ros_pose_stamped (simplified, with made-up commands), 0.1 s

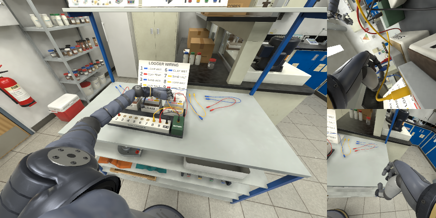R 500 -299 300, 0 35 -94, 100 0 0, 15, tips 17 26 106, 17 68 108, 6 44 74, -9 40 66, -22 39 60. L 678 321 152, 95 -20 -26, 19 98 -4, 0, tips 17 -36 106, 19 -55 108, 7 -45 63, -10 -43 56, -22 -41 51. Base. Head 31 42. Camera 122 43 570, 64 38 -67, 52 -86 0
right_pose: {position: {x: 0.4997, y: -0.2995, z: 0.2997}, orientation: {x: -0.695, y: -0.697, z: -0.123, w: 0.125}}
right_gripper: {position: 0.0148}
right_thumb: {thumb_x: 0.0175, thumb_y: 0.0261, thumb_z: 0.1065}
right_index: {index_x: 0.0172, index_y: 0.0681, index_z: 0.1076}
right_middle: {middle_x: 0.0064, middle_y: 0.0436, middle_z: 0.0744}
right_ring: {ring_x: -0.0095, ring_y: 0.0398, ring_z: 0.0657}
right_little: {little_x: -0.0215, little_y: 0.0392, little_z: 0.0598}
left_pose: {position: {x: 0.6780, y: 0.3209, z: 0.1517}, orientation: {x: 0.064, y: 0.790, z: -0.075, w: 0.606}}
left_gripper: {position: 0.0000}
left_thumb: {thumb_x: 0.0173, thumb_y: -0.0355, thumb_z: 0.1060}
left_index: {index_x: 0.0187, index_y: -0.0554, index_z: 0.1077}
left_middle: {middle_x: 0.0065, middle_y: -0.0447, middle_z: 0.0631}
left_ring: {ring_x: -0.0099, ring_y: -0.0432, ring_z: 0.0561}
left_little: {little_x: -0.0217, little_y: -0.0415, little_z: 0.0507}
base: {forward: 0.0000, left: 0.0000, turn_left: 0.000}
head: {pan: 0.542, tilt: 0.734}

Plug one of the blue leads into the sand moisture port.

right_pose: {position: {x: 0.4996, y: -0.2998, z: 0.2996}, orientation: {x: -0.695, y: -0.697, z: -0.124, w: 0.125}}
right_gripper: {position: 0.0152}
right_thumb: {thumb_x: 0.0174, thumb_y: 0.0262, thumb_z: 0.1065}
right_index: {index_x: 0.0175, index_y: 0.0677, index_z: 0.1075}
right_middle: {middle_x: 0.0067, middle_y: 0.0437, middle_z: 0.0742}
right_ring: {ring_x: -0.0095, ring_y: 0.0405, ring_z: 0.0654}
right_little: {little_x: -0.0214, little_y: 0.0393, little_z: 0.0599}
left_pose: {position: {x: 0.6778, y: 0.3205, z: 0.1493}, orientation: {x: 0.061, y: 0.786, z: -0.077, w: 0.610}}
left_thumb: {thumb_x: 0.0203, thumb_y: -0.0534, thumb_z: 0.0951}
left_index: {index_x: 0.0228, index_y: -0.0384, index_z: 0.0967}
left_middle: {middle_x: 0.0065, middle_y: -0.0446, middle_z: 0.0628}
left_ring: {ring_x: -0.0100, ring_y: -0.0434, ring_z: 0.0560}
left_little: {little_x: -0.0210, little_y: -0.0407, little_z: 0.0513}
